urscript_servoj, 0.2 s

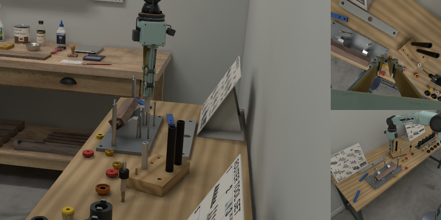R joints 19 32 81 -2 67 -16, 813 -281 1092, -1 -2 -100, -5 -100 2, 19. Torso joints 13. Camera 386 -1909 1558, 28 91 -30, 96 -27 6
servoj([0.3352, 0.5536, 1.4138, -0.0264, 1.1723, -0.2743])
rq_move(228)
set_torso([0.013])

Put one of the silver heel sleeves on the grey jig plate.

servoj([0.2716, 0.5571, 1.4045, -0.0131, 1.1795, -0.1373])
rq_move(254)
